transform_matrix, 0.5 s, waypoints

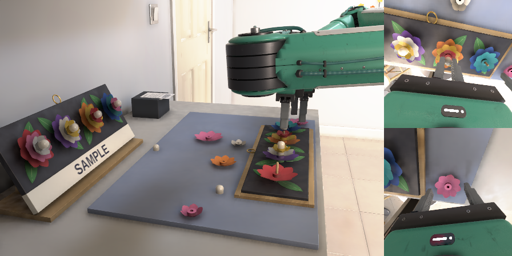R 400 -308 46, 0 0 -100, 34 -94 0, 75. L 433 -61 95, 0 1 -100, 0 -100 -1, 16. Base. Camera 390 943 418, 28 -90 -33, -96 -29 -2
right matrix: 0.942 0.336 -0.003 0.400 0.336 -0.942 0.001 -0.308 -0.002 -0.002 -1.000 0.046; gripper: 0.075
left matrix: 1.000 -0.002 0.002 0.433 -0.002 -1.000 0.007 -0.061 0.002 -0.007 -1.000 0.095; gripper: 0.016
base: 0.000 0.000 0.000

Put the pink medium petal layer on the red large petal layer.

right matrix: 0.939 0.344 -0.004 0.399 0.344 -0.939 0.003 -0.309 -0.003 -0.004 -1.000 0.043
left matrix: 1.000 -0.002 0.003 0.432 -0.002 -1.000 0.008 -0.061 0.003 -0.008 -1.000 0.091; gripper: 0.000
